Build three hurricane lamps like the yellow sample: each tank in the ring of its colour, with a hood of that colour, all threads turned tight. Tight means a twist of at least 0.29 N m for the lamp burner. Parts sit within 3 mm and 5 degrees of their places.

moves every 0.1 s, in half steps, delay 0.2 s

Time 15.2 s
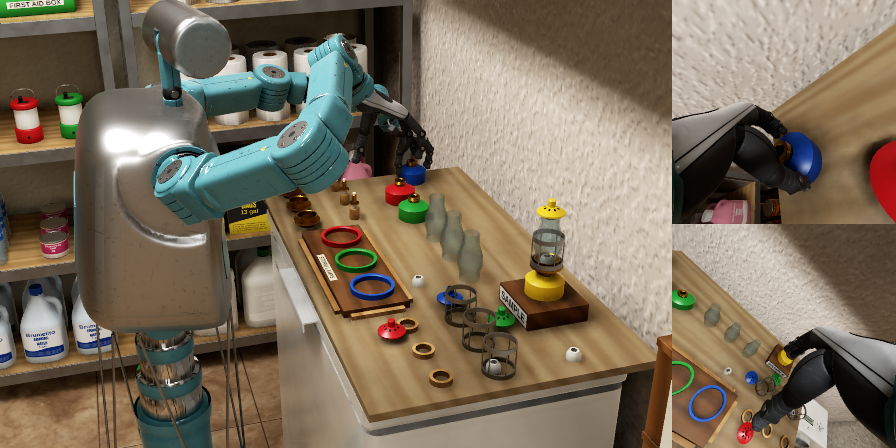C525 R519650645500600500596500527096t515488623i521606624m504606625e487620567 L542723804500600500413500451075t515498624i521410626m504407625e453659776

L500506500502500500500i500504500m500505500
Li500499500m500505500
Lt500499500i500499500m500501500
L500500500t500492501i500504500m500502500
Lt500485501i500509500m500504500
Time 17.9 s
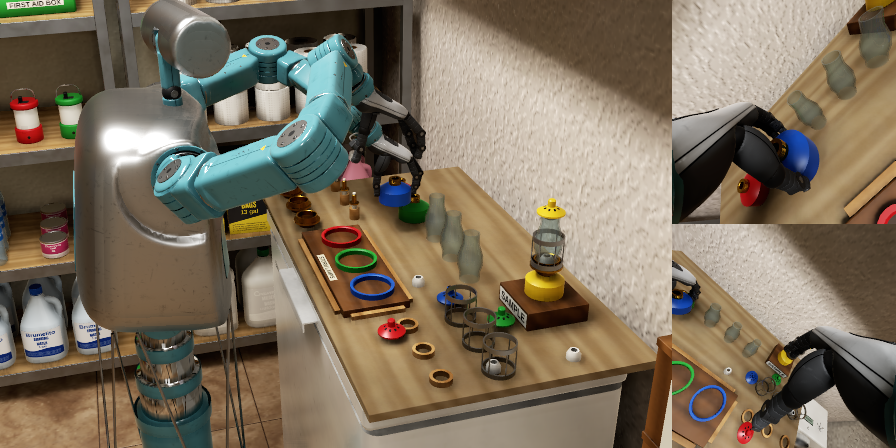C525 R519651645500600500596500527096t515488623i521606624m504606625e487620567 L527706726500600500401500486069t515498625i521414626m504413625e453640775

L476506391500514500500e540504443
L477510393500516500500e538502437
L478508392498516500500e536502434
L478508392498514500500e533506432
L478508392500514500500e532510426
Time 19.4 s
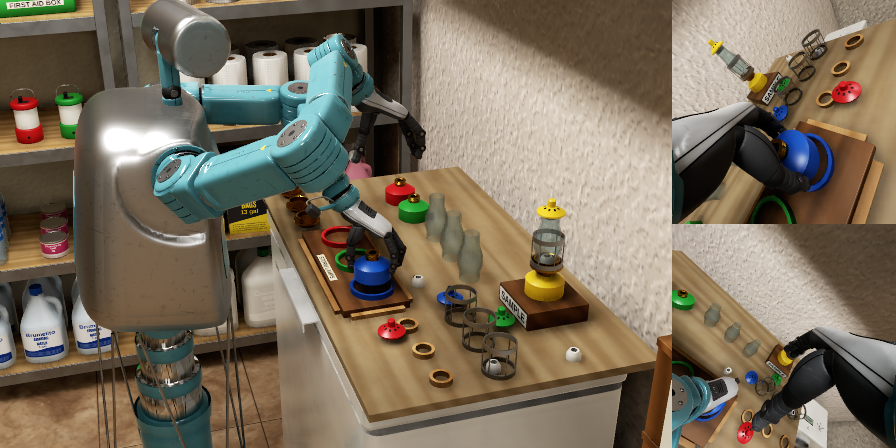C525 R519651645500600500596500527096t515488623i521606624m504606625e487620567 L512714652500600500402500521069t515498625i521414626m504413625e474656729

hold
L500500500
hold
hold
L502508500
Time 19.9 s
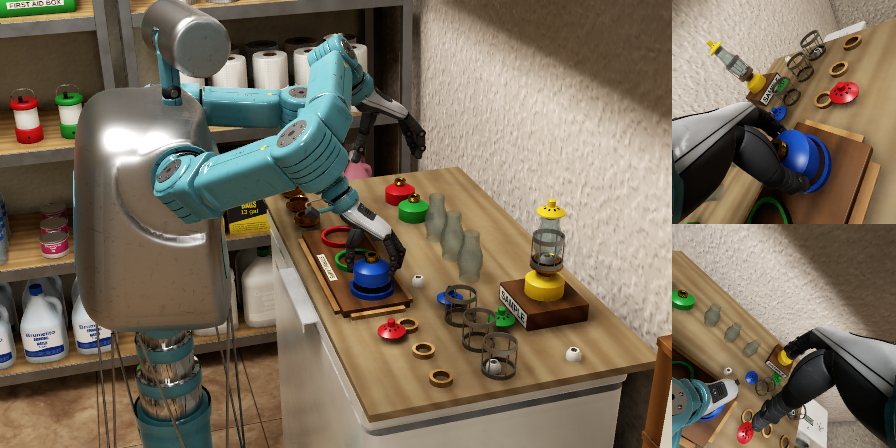C525 R519651645500600500596500527096t515488623i521606624m504606625e487620567 L512715652500600500402500521069t515498625i521414626m504413625e474657729

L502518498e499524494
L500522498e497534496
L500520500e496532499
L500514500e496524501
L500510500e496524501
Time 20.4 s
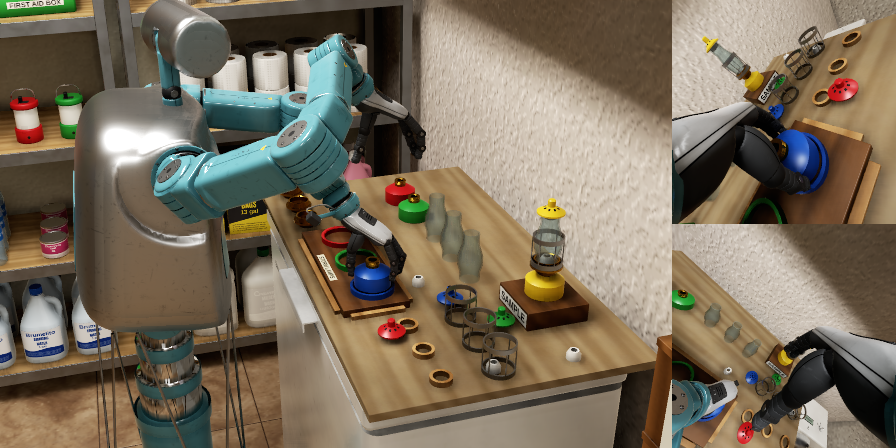C525 R519651645500600500596500527096t515488623i521606624m504606625e487620567 L512719651500600500402500521069t515498625i521414626m504413625e473662728

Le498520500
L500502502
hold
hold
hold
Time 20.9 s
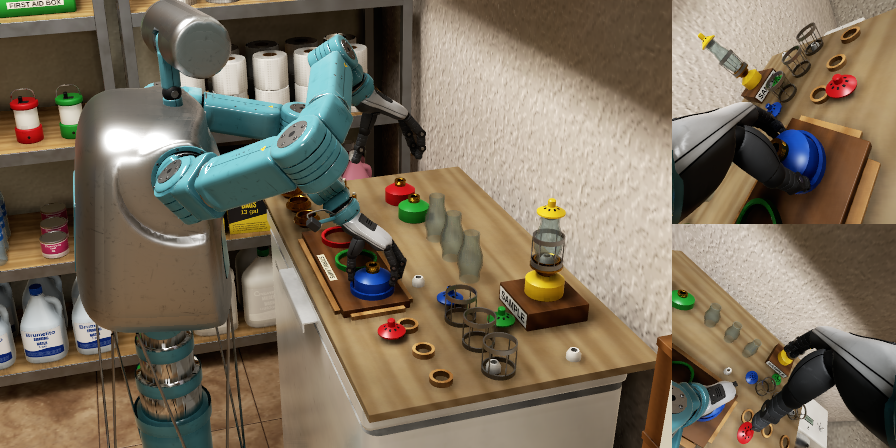C525 R519651645500600500596500527096t515488623i521606624m504606625e487620567 L513721651500600500402500521069t515498625i521414626m504413625e472666729

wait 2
Lt500492500i500505500m500503500e498512498
L500500500t500501500i500501500m500501500
Li500499500m500499500e498512498
Lt500501500i500498500m500498500
Lt500501500i500497500m500497500
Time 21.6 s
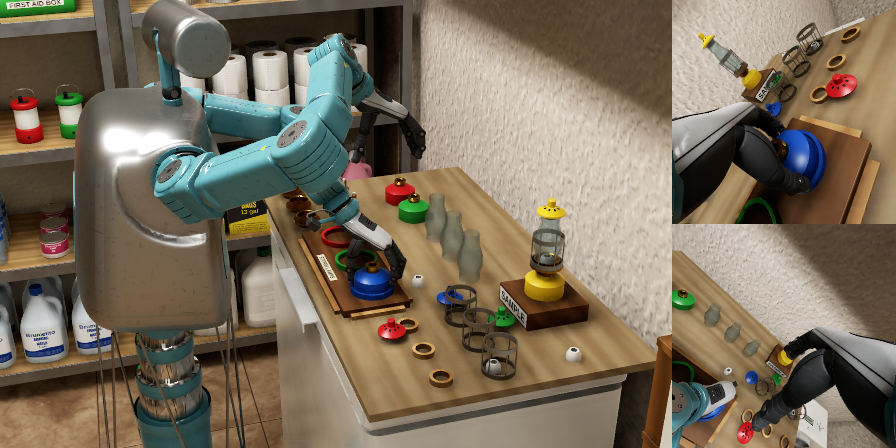C525 R519651645500600500596500527096t515488623i521606624m504606625e487620567 L513721651500600500402500521072t515500625i521413626m504413625e472668729

L500494500t500502500i500497500m500497500
L500474500t500508500i500489500m500489500
L500448502t500508500i500489500m500489500
L505428517t500505500
L512422538t500497500i500501500m500501500
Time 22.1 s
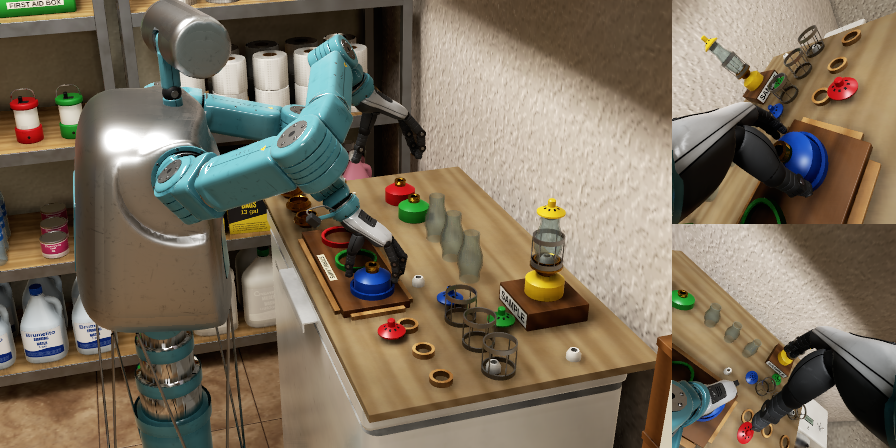C525 R519651645500600500596500527096t515488623i521606624m504606625e487620567 L512717651500600500402500521086t515505625i521405626m504405625e472667729

L519438566t500497501i500501500m500502500
L526458589t500492502i500505501m500504500
L530476600t500498500i500501500m500501500e482482583
L531482604t500496500i500502500m500501500
L531486604502498500500t500504499i500498499
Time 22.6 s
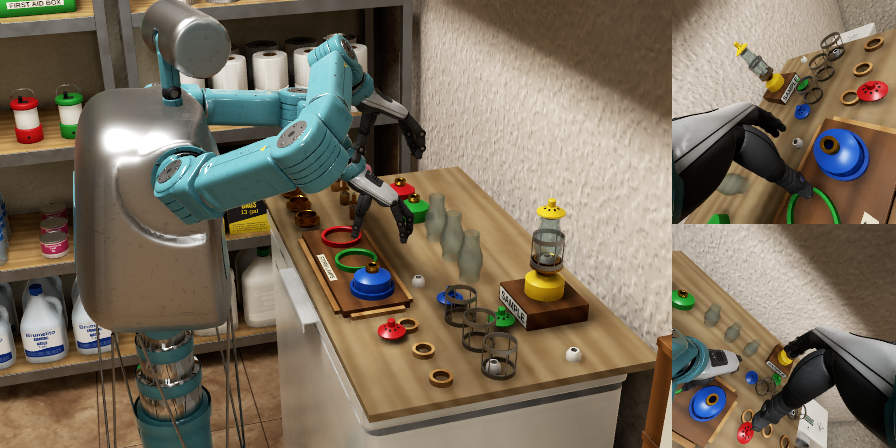C525 R519651645500600500596500527096t515488623i521606624m504606625e487620567 L518701670500600500402500521084t515502626i521404626m504404625e471659745

L531490604t500503499
L531490604t500495501i500504501m500503500
L529492604t500500499i500501500m500499500
L531490604t500499500i500502500m500501500e465490558
L531490604500498502500t500495501i500504500m500502500
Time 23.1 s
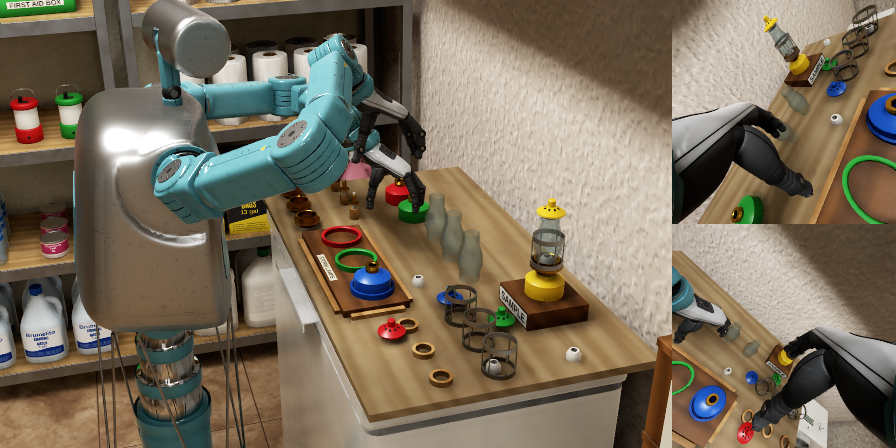C525 R519651645500600500596500527096t515488623i521606624m504606625e487620567 L526698697501600500402501520081t515501625i521405626m504405625e462658764

L531490604t500501500i500498500m500499500
L531492602500498500500t500502499
L531496604i500496499
L531504604
L528522600
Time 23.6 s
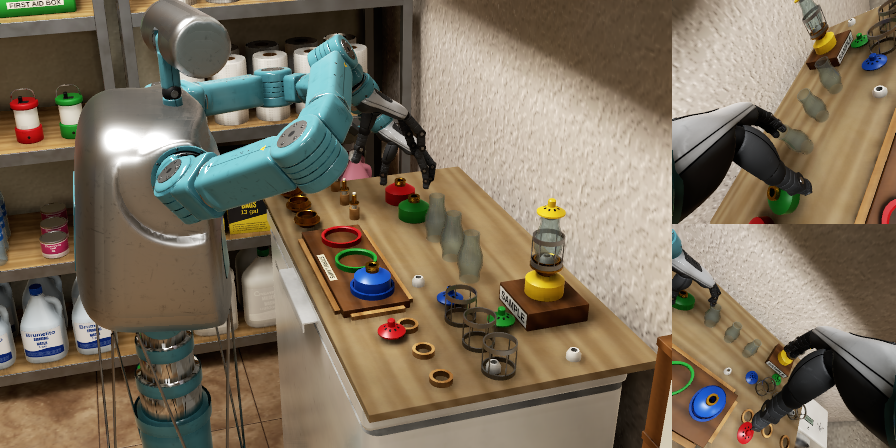C525 R519651645500600500596500527096t515488623i521606624m504606625e487620567 L533696721500600500402500519083t515502625i521404626m504404625e455657773

L527538593e479510518
L520556571
L514564550500498500500
L507556525
L504538509
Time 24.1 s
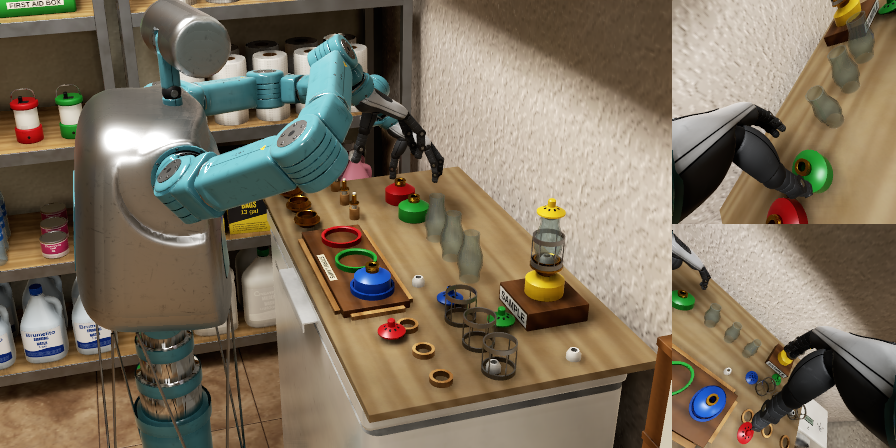C525 R519651645500600500596500527096t515488623i521606624m504606625e487620567 L539707745500600500402500518085t515503624i521403625m504403625e449661779

L500522502
L500512500
hold
hold
hold
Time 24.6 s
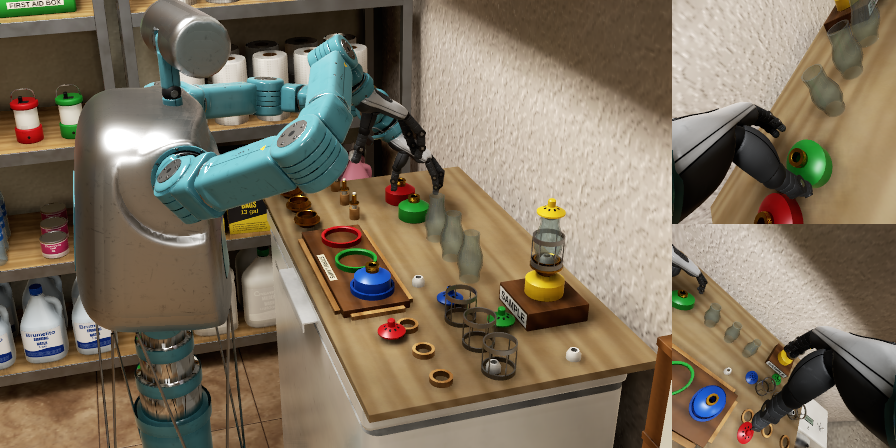C525 R519651645500600500596500527096t515488623i521606624m504606625e487620567 L540713747500600500402500518085t515503624i521403625m504403625e449664778

L500514500t500498500i500502500
L500528500t500492501i500506501m500502500
L500540500t500497501i500502501m500501500
L500542500t500492501i500505501m500503500
L500538500t500502500i500499500m500501500
L500530500t500501499m500502500
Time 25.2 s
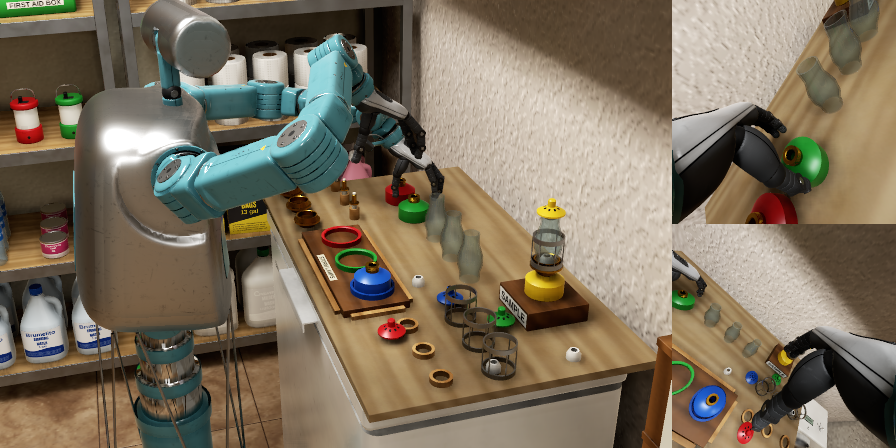C525 R519651645500600500596500527096t515488623i521606624m504606625e487620567 L540719747500600500402500518079t515499625i521406626m504404625e449667777

L500520500t500505499i500501499m500505500
L500514500
L502508500i500503500m500505500
L500504500i500505500m500505500
L500502500i500505500m500505500
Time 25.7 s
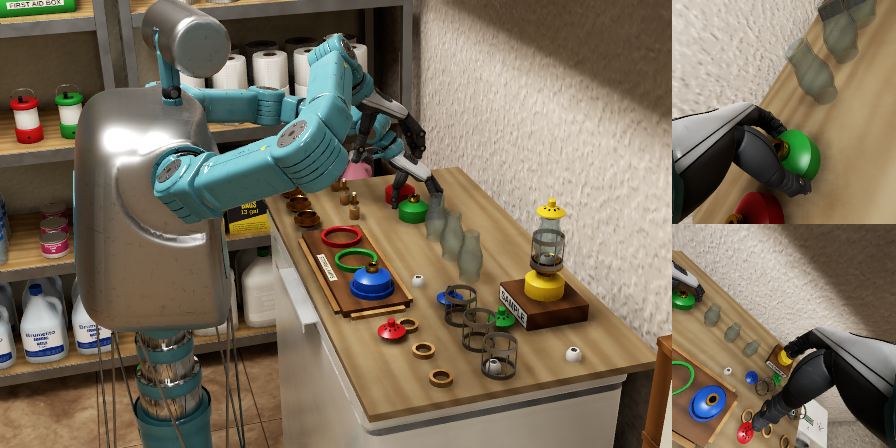C525 R519651645500600500596500527096t515488623i521606624m504606625e487620567 L540725747500600500402500518077t515501624i521409625m504409625e449670777

Lm500505500
Li500505500m500499500
Lt500496501i500502500m500501500
Lt500489501i500506500m500503499
L497488495t501482501i500510500m500506499
L491466484t501481500i500511499m500506499
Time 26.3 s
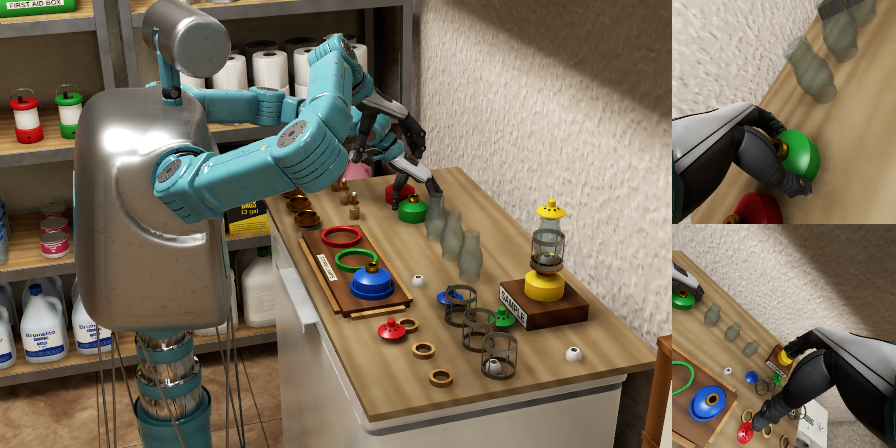C525 R519651645500600500596500527096t515488623i521606624m504606625e487620567 L540725747500600500402500518072t515500625i521414625m504414625e449670777

L480452461i500512499m500506499
L462456432e496478509
L452468412500502500500e501484504
L448478404t500483500
L446488403
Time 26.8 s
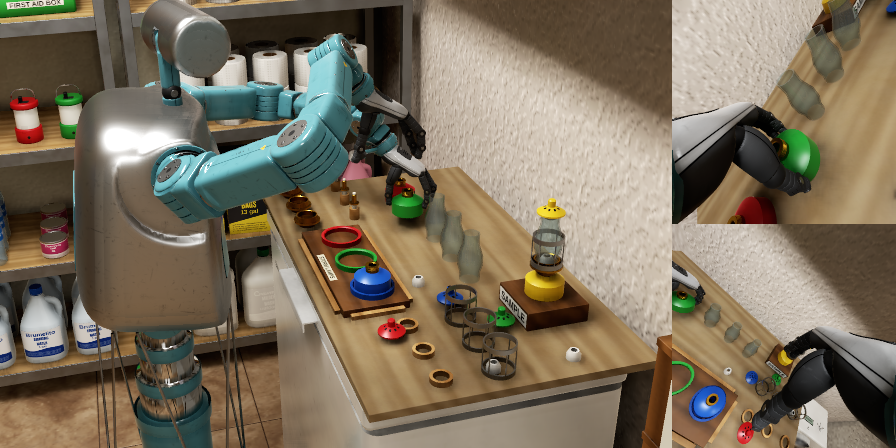C525 R519651645500600500596500527096t515488623i521606624m504606625e487619567 L533716734501600500402500518069t515499625i521415625m504414625e448666778

L446490401
L446492401500502500500
L447494400
L447494400e533506461
L446496401500502502500e538502454
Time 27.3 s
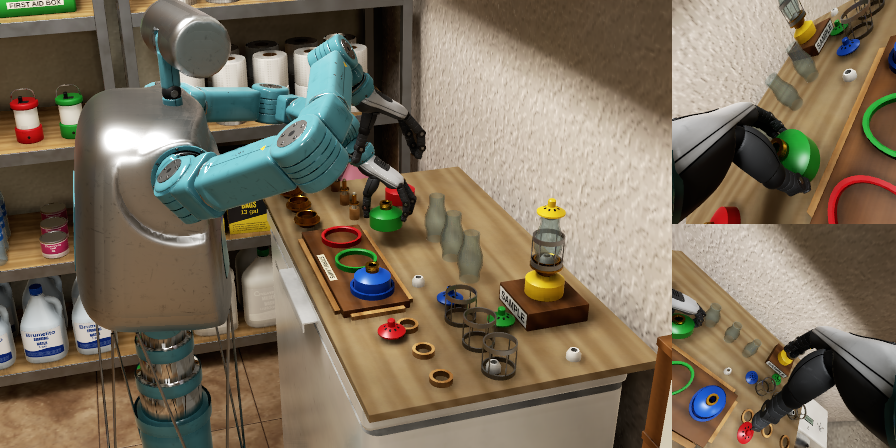C525 R519651645500600500596500527096t515488623i521606624m504606625e487620567 L519714708501600500402501519069t515499625i521415625m504414625e453668773

L448496404e537504448
L451500410e534510444
L461504428e527510452
L472506453
L486506472
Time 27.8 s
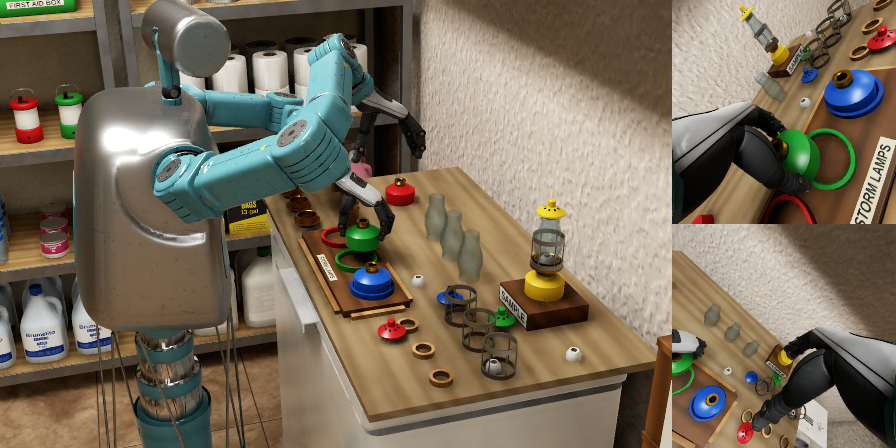C525 R519651645500600500596500527096t515488623i521606624m504606625e487620567 L506714684500600501402500520069t515499625i521415625m504414625e462670760

L493506487
L497504495
hold
L500500500
hold
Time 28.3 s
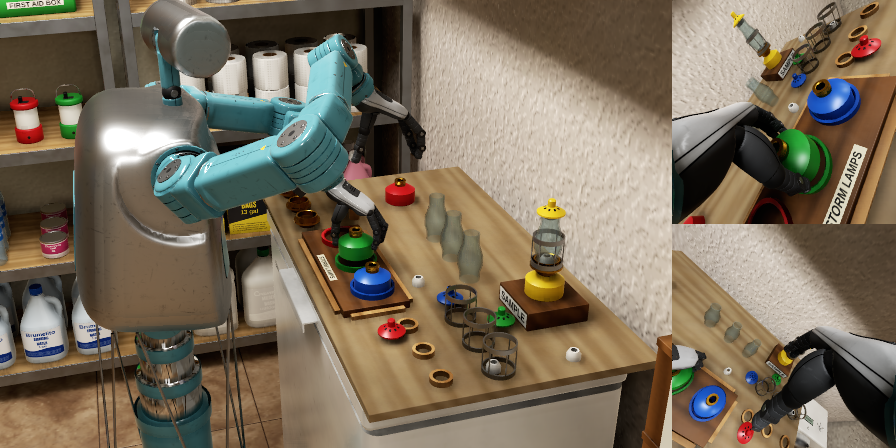C525 R519651645500600500596500527096t515488623i521606624m504606625e487620567 L504715680500600501402500520069t515499625i521415625m504414625e463671757

hold
L500510500
L500520500
L498522500
L500518500
L500514502
L500510500
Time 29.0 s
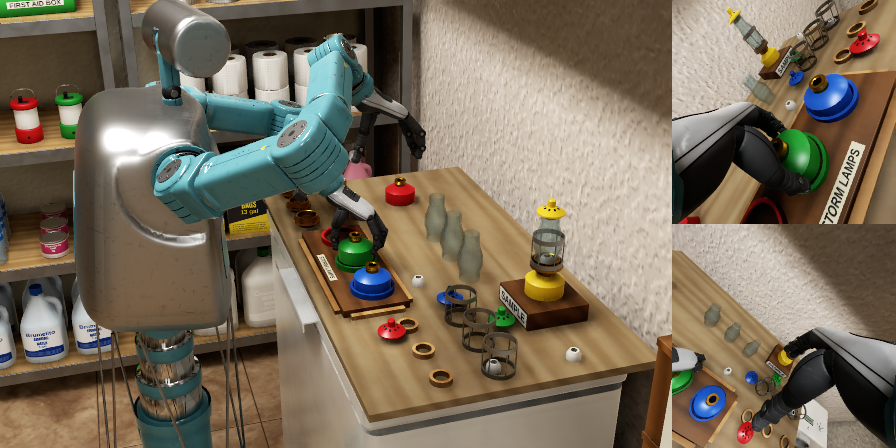C525 R519651645500600500596500527096t515488623i521606624m504606625e487620567 L504718680500600501402500520069t515499625i521415625m504414625e463673757

L500506500
hold
L500500500t502483501i499511500m501506500
hold
hold
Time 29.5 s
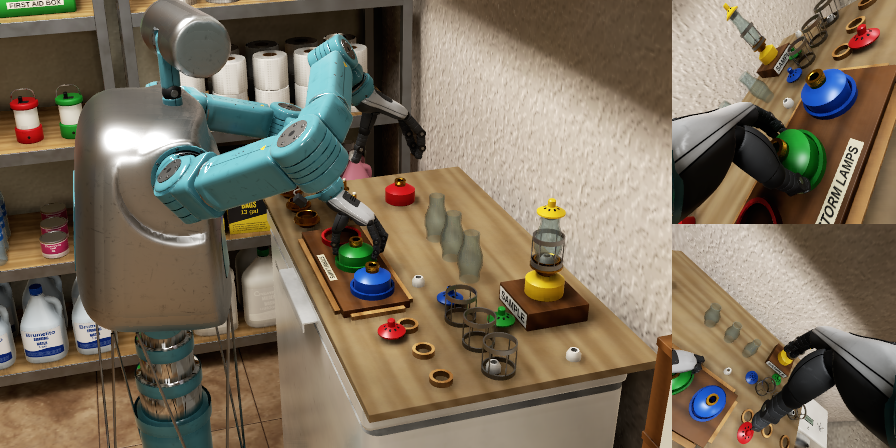C525 R519651645500600500596500527096t515488623i521606624m504606625e487620567 L504721680500600501402500520069t515499625i521415625m504414625e462675757

Lt500492501i499506500m500503500
Lt499500500i500500499m500500499
Lt499501500i500499500m500499500
Lt500501500i500498500m500498500
Lt500502500i500498500m500498500
L500496500t500502500i500498500m500497500
L500474500t500508499i500488500m500488500
L501450504i500487500m500488500
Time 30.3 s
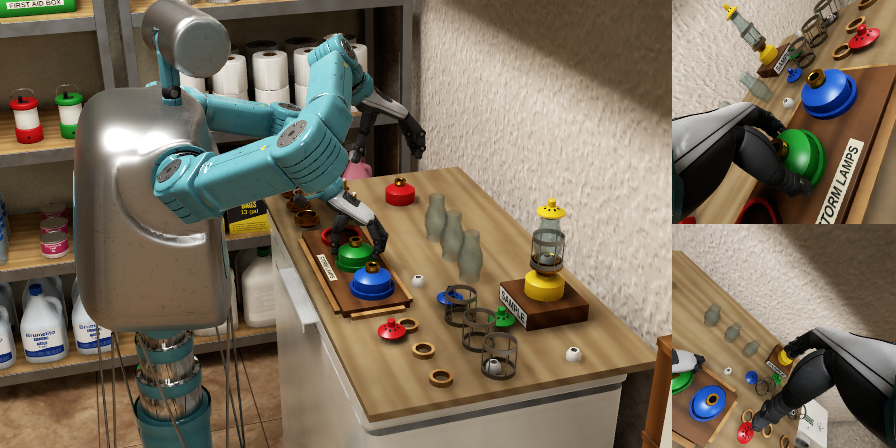C525 R519651645500600500596500527096t515488623i521606624m504606625e487620567 L504721680500600501402500520075t515502625i521412625m504412625e462675757

L506432519t500504500e504458518
L512428538t500495501i500501500m500500499e494452534
L522446567m500503500e478464553
L528472590t500498500i500502500m500502500e462480567
L533492602t500498500i500501500e453490569
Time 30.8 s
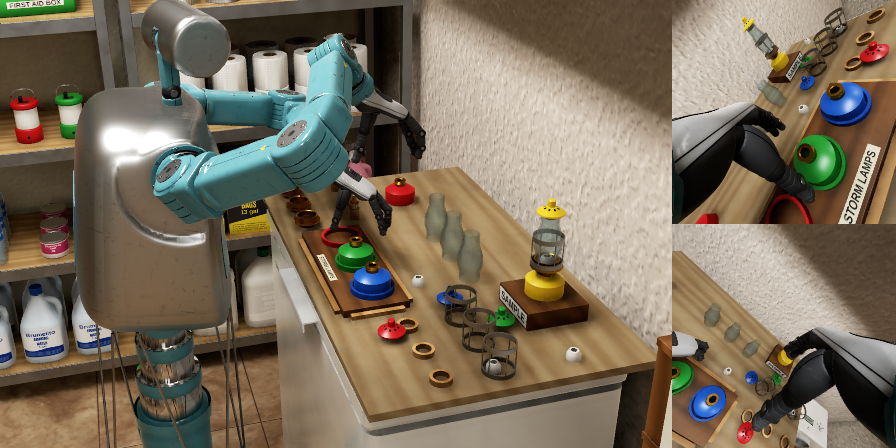C525 R519651645500600500596500527096t515488623i521606624m504606625e487619567 L506706686500600500402500520091t515507624i521401626m504402625e462667760

L533500604500498500500e449494563
L533506602e448496557
L533508602t500502499i500501500m500501500
L533508604t500495501i500505501m500503500
L533508604500498500500t500499500i500499500m500501500
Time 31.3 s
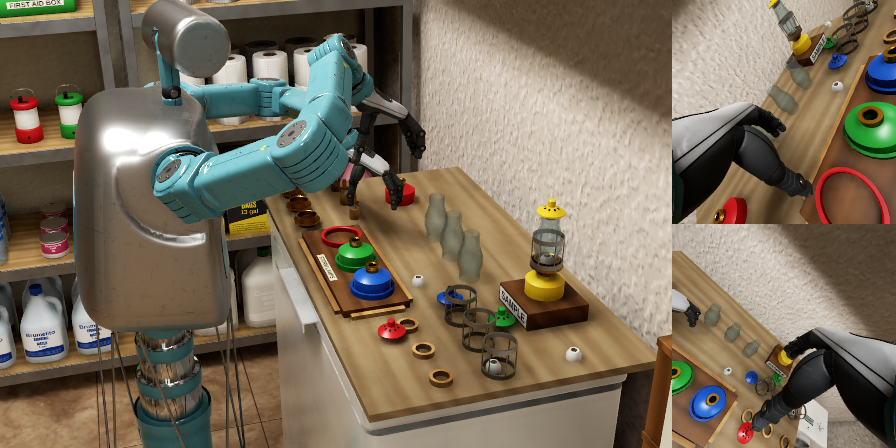C525 R519651645500600500596500527096t515488623i521606624m504606625e487620567 L514705712500600500402500519085t515503625i521403626m504403625e451664777

L533508602i500499500m500499500
L533508602t500502499
L533508602m500499500
L533508602500498500500
L533510602e486492511
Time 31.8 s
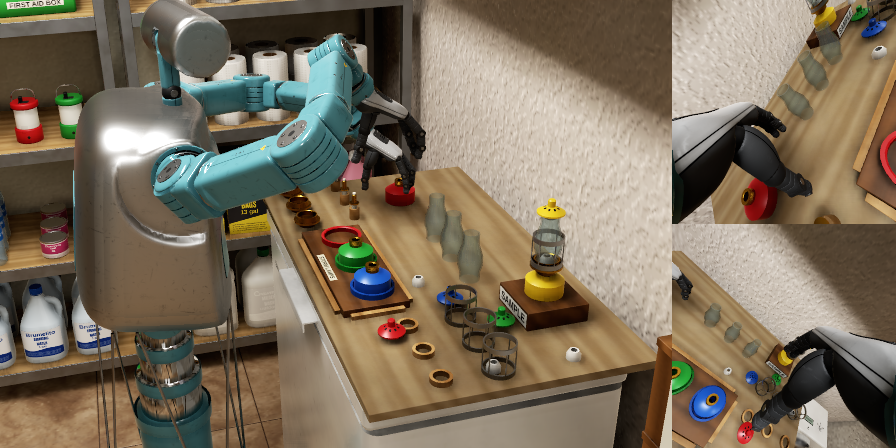C525 R519651645500600500596500527096t515488623i521606624m504606625e487620567 L524707742500600500402500519084t515503625i521404626m504403625e439663786

L531512602
L529512594
L524514581
L519514555
L513512532
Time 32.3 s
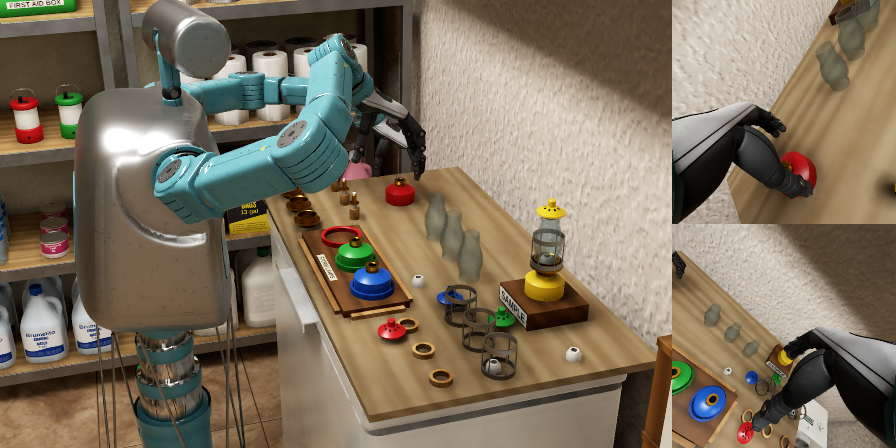C525 R519651645500600500596500527096t515488623i521606624m504606625e487620567 L531710767500600500402500518085t515503624i521404626m504403625e437663787

L505510515
L502506508
L501504504500498500500
hold
hold
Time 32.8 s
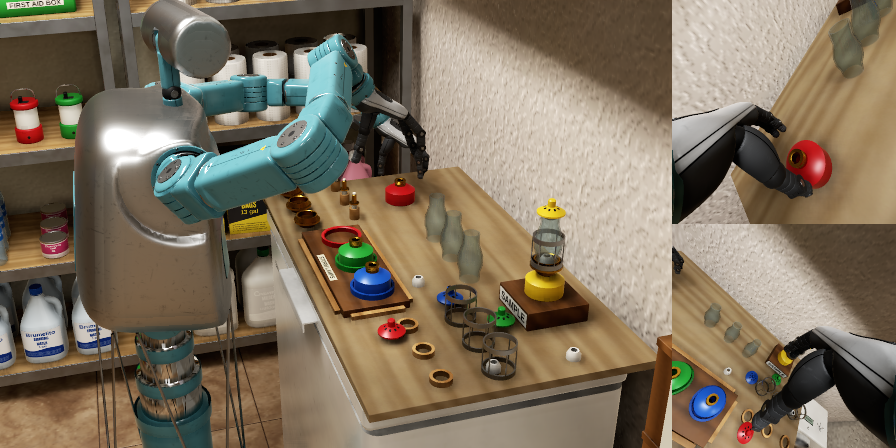C525 R519651645500600500596500527096t515488623i521606624m504606625e487620567 L533712772500600500402500518085t515503624i521404626m504403625e438664787

hold
L500512498t500499500i500499500
L500528500t500494501i500502500m500502500
L500540500t500498500i500501500
L500542500t500496500
L500538500t500491500i500505500m500504500
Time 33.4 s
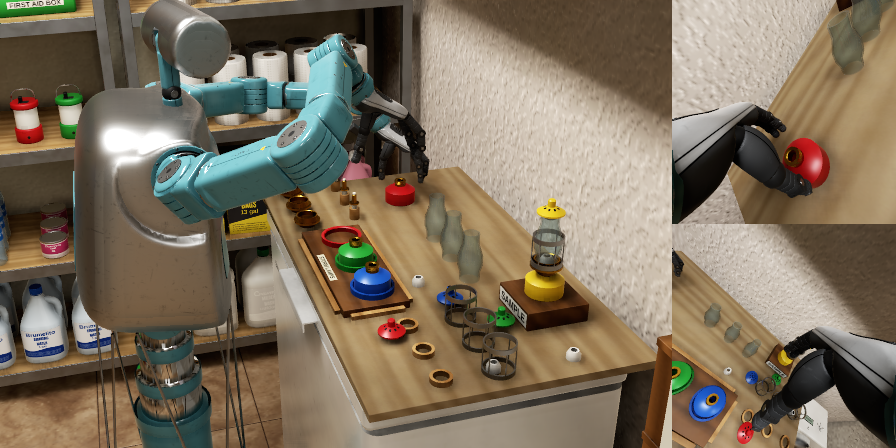C525 R519651645500600500596500527096t515488623i521606624m504606625e487620567 L533716772500600500401500517081t515500625i521404626m504404625e438665786

L500530500t500498500i500503500
L500520500t500496500i500503500m500505500
L500518498t500501500i500503500m500505500
L502510500m500505500
L500506500m500501500
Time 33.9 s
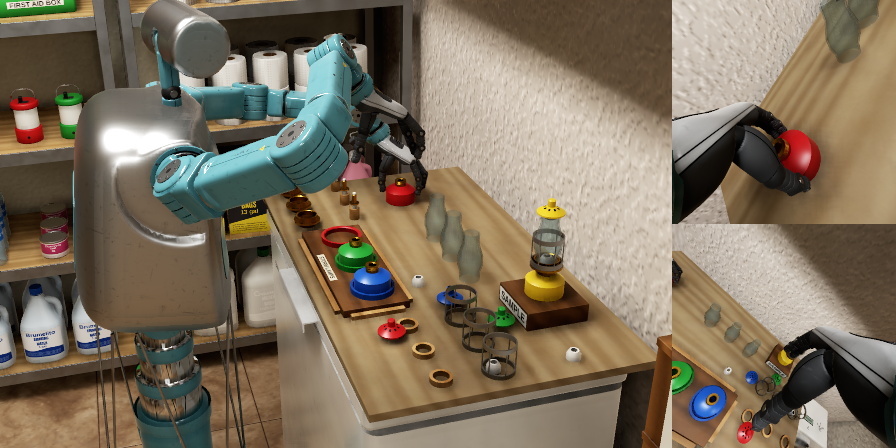C525 R519651645500600500596500527096t515488623i521606624m504606625e487620567 L533724772500600500401500517073t515497624i521409626m504410625e438669785

Li500503500m500499500
L500502500
Lt500496500i500501500m500502500
Lt500489501i500504500m500504500
Lt501483500i500509500m500507499
L500486498t501482500i500510500
L500460498i500511500m500507500
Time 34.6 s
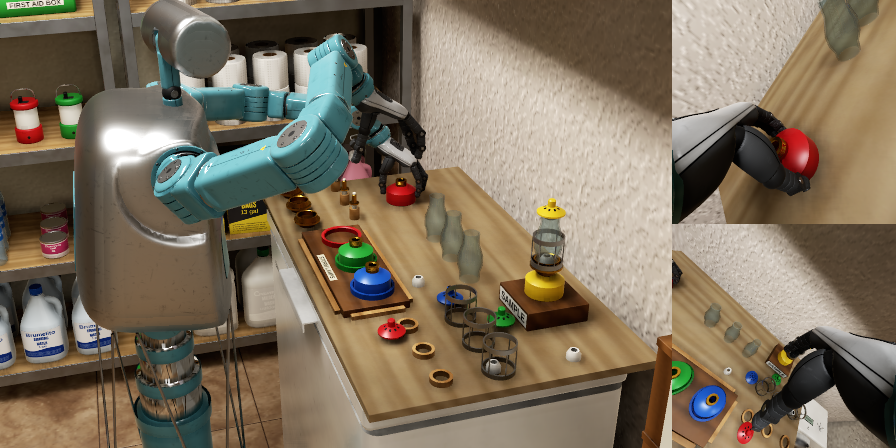C525 R519651645500600500596500527096t515488623i521606624m504606625e487620567 L533725772500600500401500517071t515497625i521411626m504411625e438670785

L494430489e493464514
L484410473
L470414451i499511500m500507499
L458432431500498500500
L449456418
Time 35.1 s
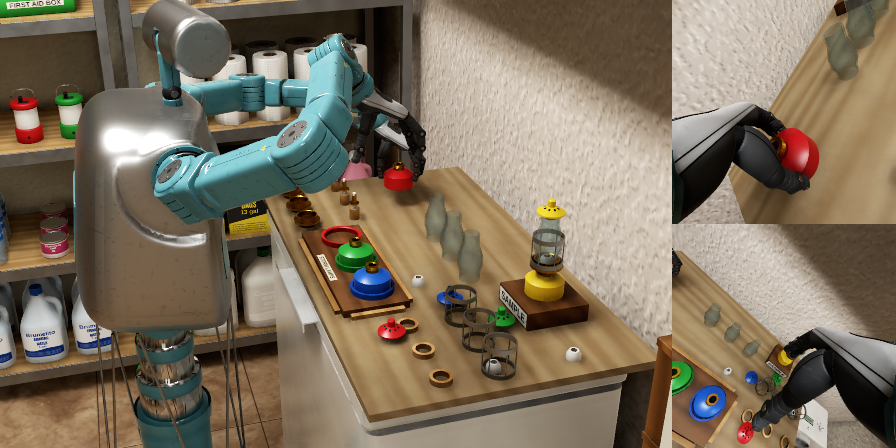C525 R519651645500600500596500527096t515488623i521606624m504606625e487620567 L530711768500600500401500517069t515496625i521412626m504412626e437664787

L445478409
L444494405
L442504405500498500500
L442508405
L442510405498498502500e518506488
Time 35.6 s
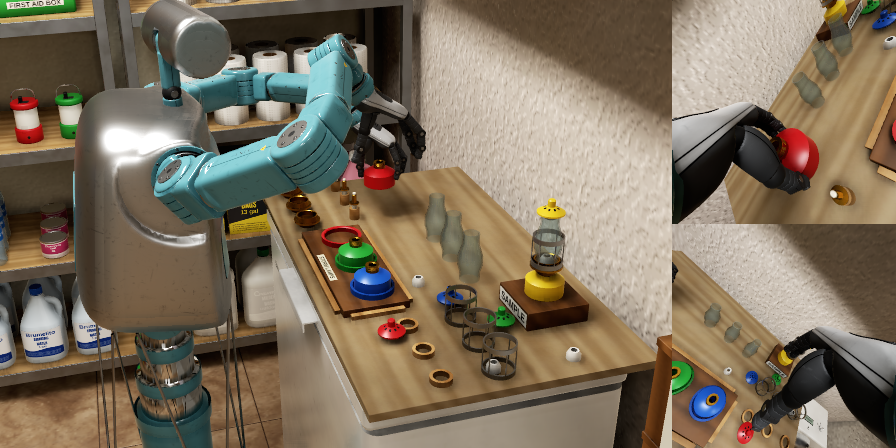C525 R519651645500600500596500527096t515488623i521606624m504606625e487620567 L515703743501600501401501516069t516496625i521412626m504412625e433661790

L444514405e527508482
L444518405t500482499e532514477
L447526411e535522473
L451532420500498500500e537526470
L464534440
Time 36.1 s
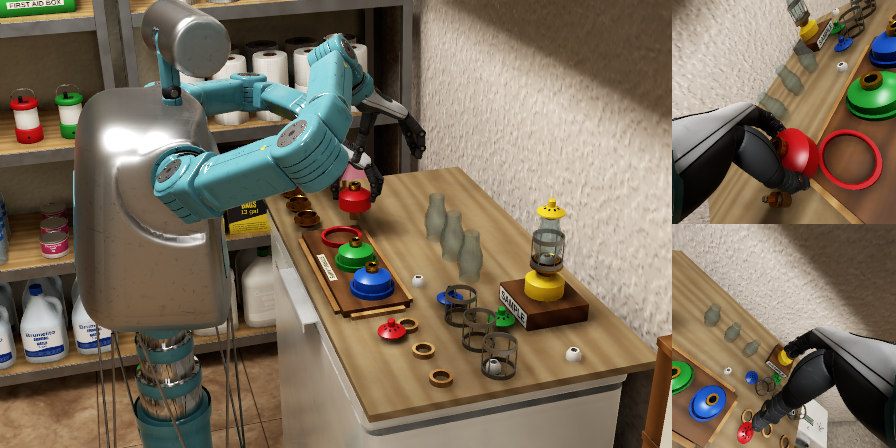C525 R519651645500600500596500527096t515488623i521606624m504606625e487619567 L501708718500600500401500515069t515496625i521412626m504412625e440665785

L478530464
L491522484
L495514495
L500506500
hold
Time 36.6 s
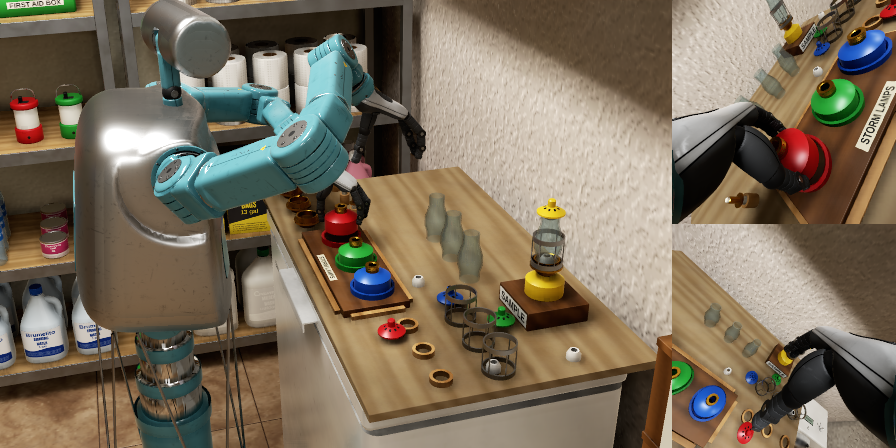C525 R519651645500600500596500527096t515488623i521606624m504606625e487620567 L495714709500600500401500514069t515496624i521412626m504412625e444670781

hold
L500500500
hold
L500502500
L500510500
L500518500
L500520500t499483500m501507499
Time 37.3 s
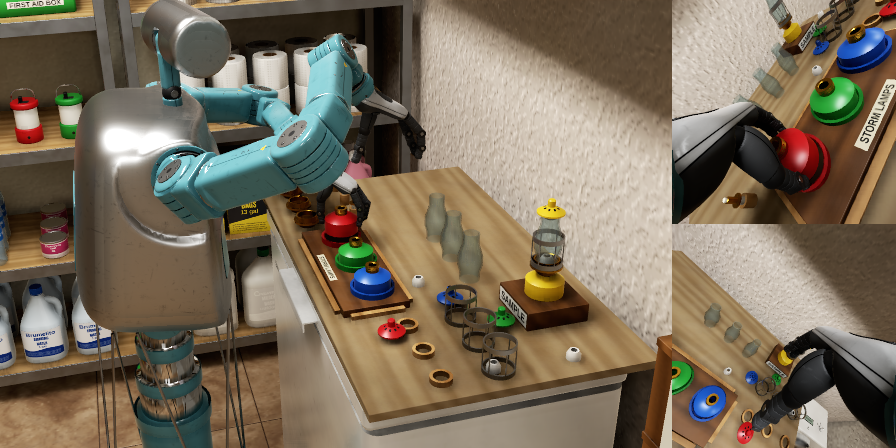C525 R519651645500600500596500527096t515488623i521606624m504606625e487620567 L495715709500600500401500514069t515496624i521412626m504412625e444670781

L500518500
L500516500
L500510500
L500504500
L500502500
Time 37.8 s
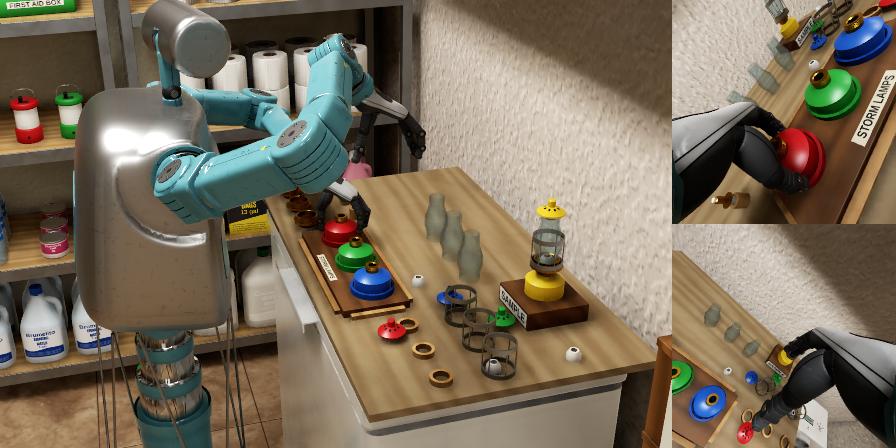C525 R519651645500600500596500527096t515488623i521606624m504606625e487620567 L496720709500600500401500514069t514497625i521412626m504412625e443673781

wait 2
Lt501491500i500505500m500503500
Lt499500500i500501500m500500501
L500498500t500501500i500499500m500499500
Lt500501500i500498500m500498500
Lt500502500i500498500m500498499
L500496500t500502500i500497500m500497500
L500476500t500509500i500491500m500490500
L500452502t501507500i500491500
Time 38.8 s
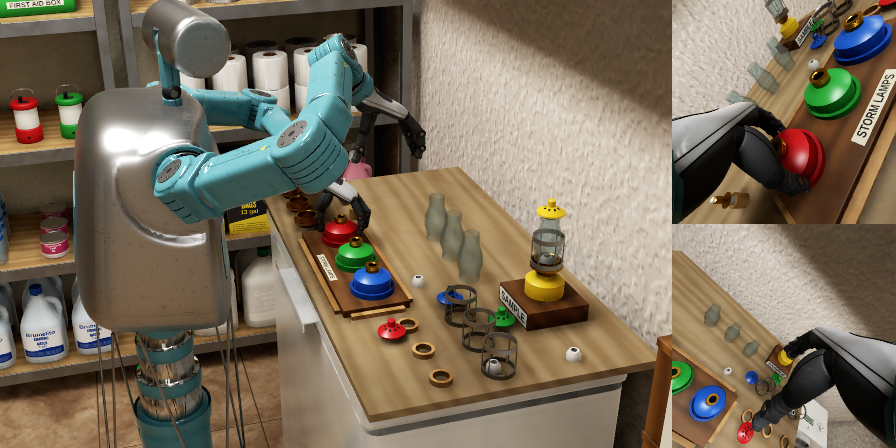C525 R519651645500600500596500527096t515488623i521606624m504606625e487620567 L495720709500600500401500514075t514500624i521410626m504409625e443673781

L500432518i500493500
L501428536t501497500i500502500m500504500e483450526
L501448567500498500500t501491500i500510500m500511500
L502472589t500488500i500510500m500512500
L502492604500498500500t500489500i500509500m500512500
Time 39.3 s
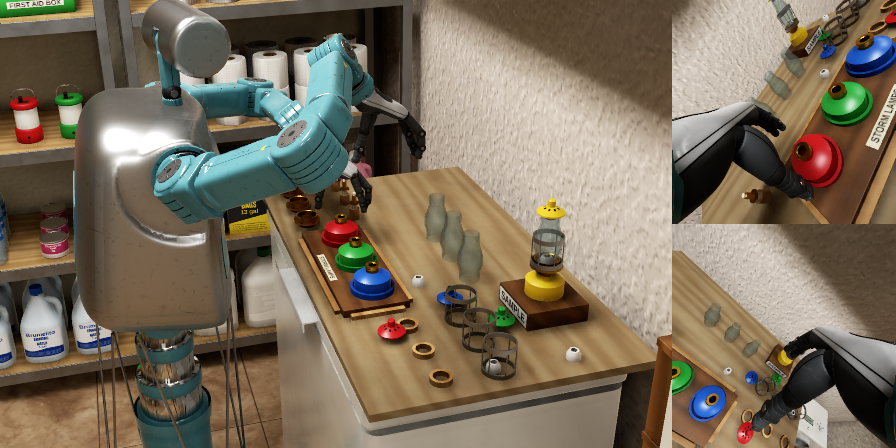C525 R519651645500600500596500527096t515488623i521606624m504606625e487620567 L496706717500600500401500513083t515503625i521405626m504405626e439664786

L503500606500496500500t500489500i500510500m500512500
L503504606t500489500i500510500m500512500
L502506604t500490500i500509500m500512500
L502510604500498500500t500490500i500511500m500513500
L502512602t500490500i500513500m500513500
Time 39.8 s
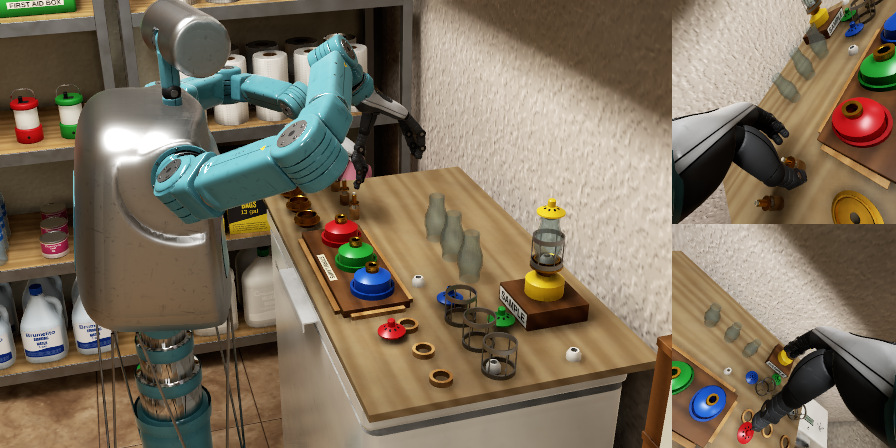C525 R519651645500600500596500527096t515488623i521606624m504606625e487620567 L496705744500600500401500511049t515486625i521420626m504424626e417660796

L502514593500496500500t500490500i500514500m500506500
L502514579t500489499i500508499m500506499
L501512555t500499499m500502499
L501510535t500496499i500505499m500504499
L501508516t500497500i500502500m500501500
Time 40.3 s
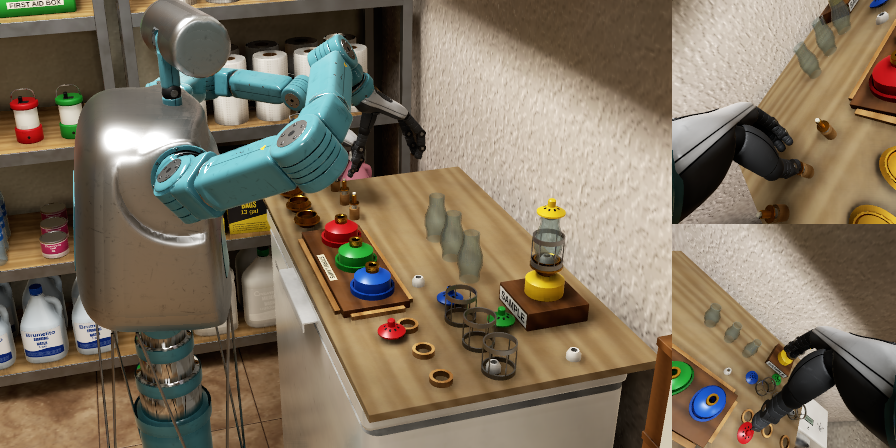C525 R519651645500600500596500527096t515488623i521606624m504606625e487620567 L496708765500600500400500509022t515473624i521436626m504436625e407659798

L502508508t500497500
Lt500497500
Li500502500m500501500
Lt500499500i500499500m500500501
Lt500499500i500501500m500501500
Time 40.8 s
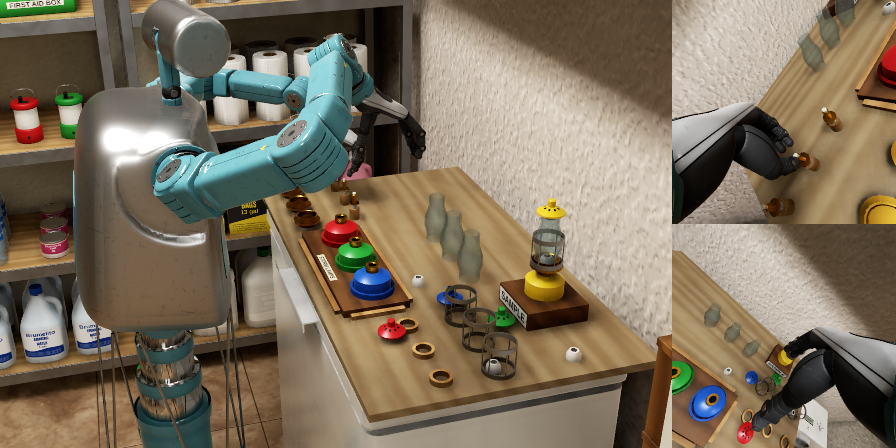C525 R519651645500600500596500527096t515488623i521606624m504606625e487620567 L497710768500600500400500509016t515469624i521438625m504438625e405659798

Li500499500m500499500
L500504500t500497500i500502500m500502499
L502514500
L502522500t500500501m500502500
L502528500t500499500m500500501e506502499
L500528500t500495499i500504499m500501500
L500522500t500498500i500501500m500501500
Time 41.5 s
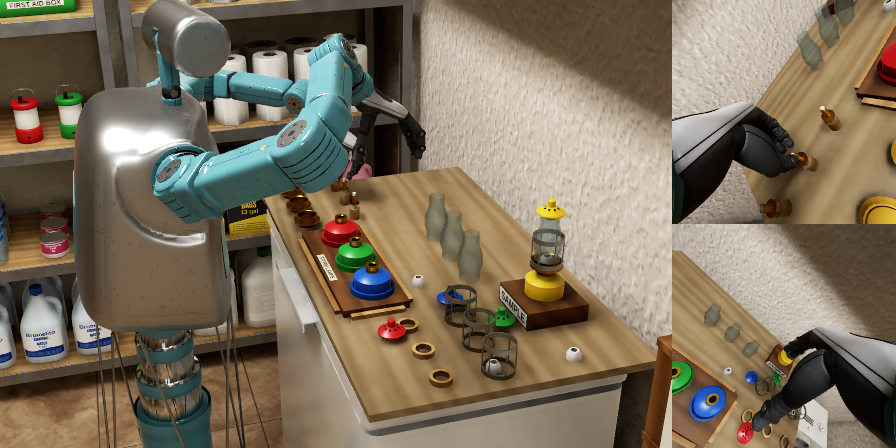C525 R519651645500600500596500527096t515488623i521606624m504606625e487620567 L497713768500600500400500509012t515467624i521440625m504440625e406660798

L498518500i500499500
L500512500
L500506500t500501500
hold
hold
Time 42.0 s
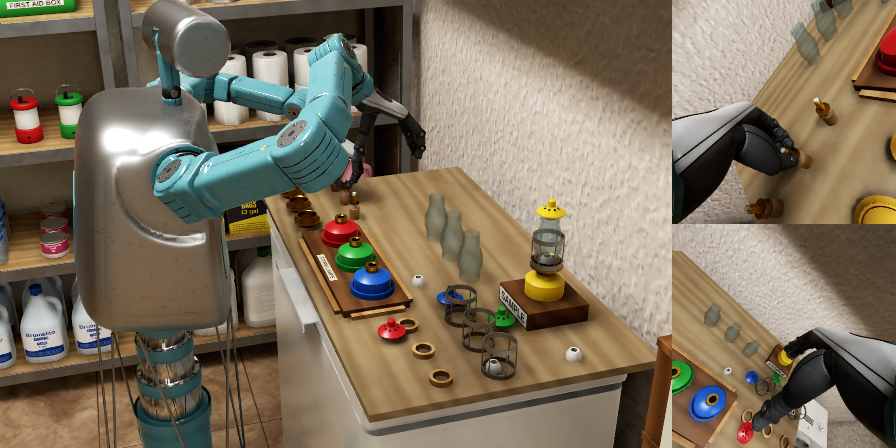C525 R519651645500600500596500527096t515488623i521606624m504606625e487620567 L497718768500600500400500509010t515465624i521441625m504441625e406661798

Lt500495500i500504500m500505500
L500502500t500495500
Li500504500m500505500
Lt500501500i500505500m500500499
Lt500497499i500501499m500501499
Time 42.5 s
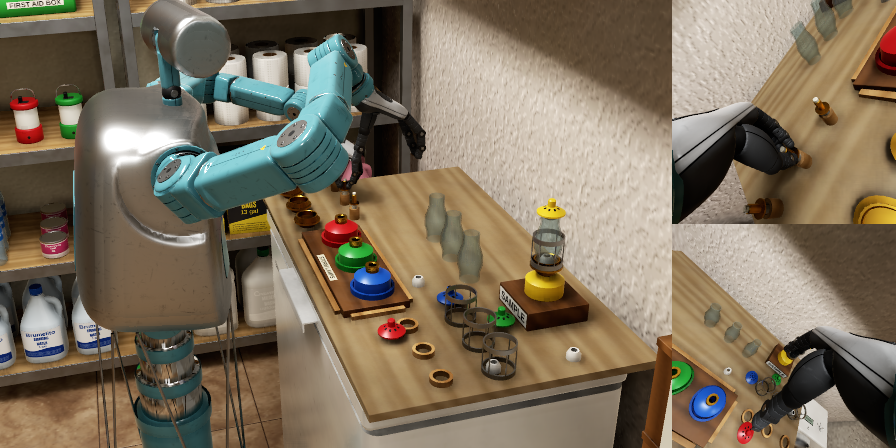C525 R519651645500600500596500527096t515488623i521606624m504606625e487620567 L497718768500600500400500509005t515463625i521443625m504444626e406661798

Lt500492498i499503499m500502499
Lt501489496i499503498m500503499
Lt500492498
hold
hold
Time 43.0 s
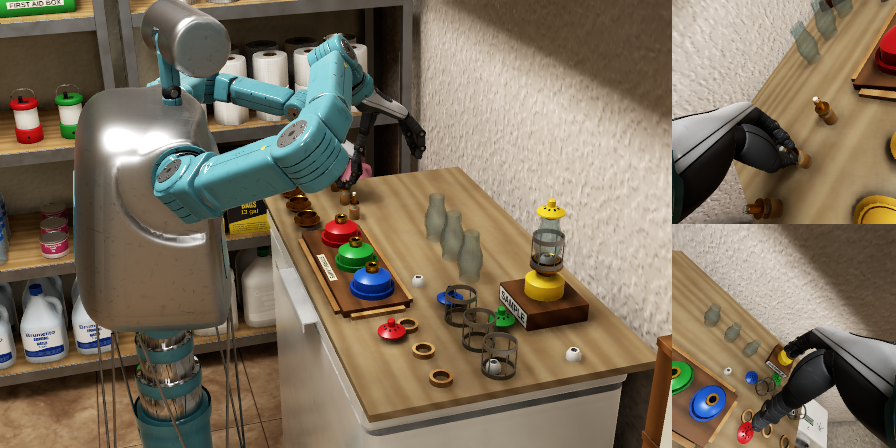C525 R519651645500600500596500527096t515488623i521606624m504606625e487620567 L497718768500600500400500509002t516461624i521444625m504444625e406661798

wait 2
L500494502
L498486502
L498466502
L500444498
L503422485
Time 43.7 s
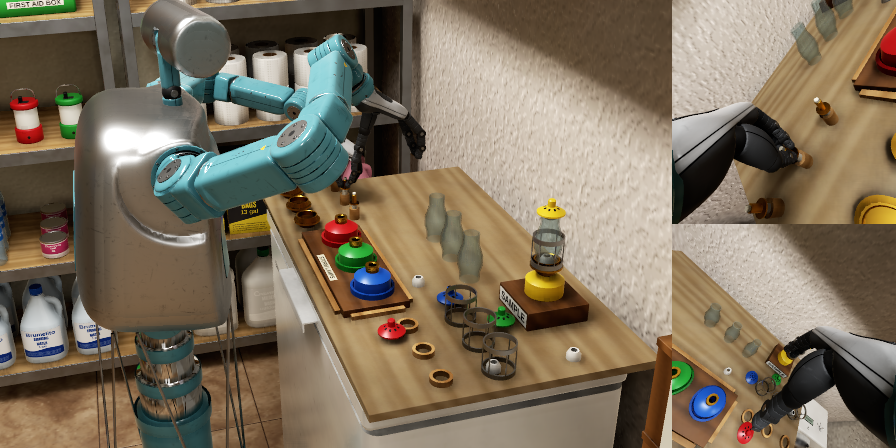C525 R519651645500600500596500527096t515488623i521606624m504606625e487620567 L497716768500600500400500509003t515462624i521444625m504444625e405660798

L504410467500502500500
L508420439500504500500
L510440416500506500500e553486491
L513464402500508500500e567492487
L514480395500508500500t500492498i500504499m500504499e570498484
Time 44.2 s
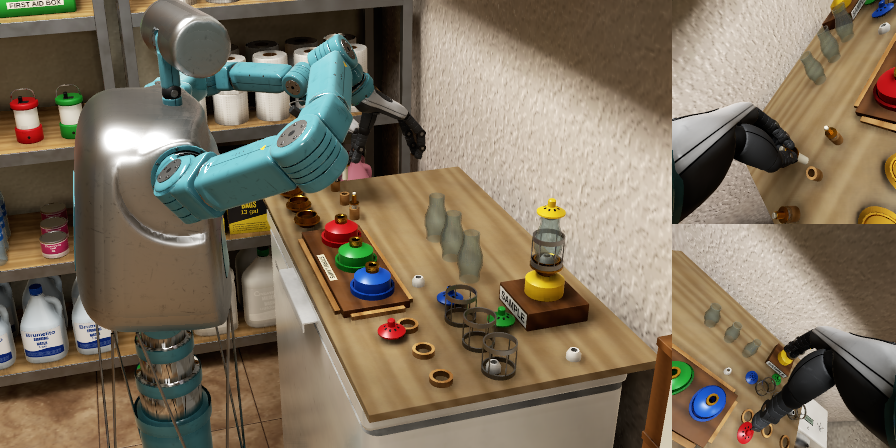C525 R519651645500600500596500527096t515488623i521606624m504606625e487620567 L497698762501600500401501511002t515462624i521444625m504444625e409656798

L513492393500508498500t500491497i500505499
L513496393500508498500t500490496i500506498m500505498
L513500391500508498500
L513502391500508498500t500491497
L513502391500508498500e584500449
